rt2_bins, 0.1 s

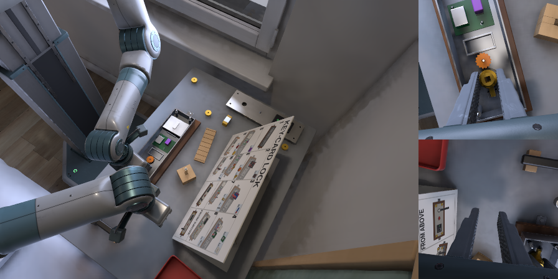R 526 -207 109, 0 0 -100, -100 0 0, 31. L 391 -89 47, 3 25 -97, 99 -13 0, 27. Base. Camera 704 -260 852, -20 41 -89, 85 52 5

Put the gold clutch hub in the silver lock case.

0 128 128 128 128 128 128 194 128 128 127 128 128 128 221 128 128 128
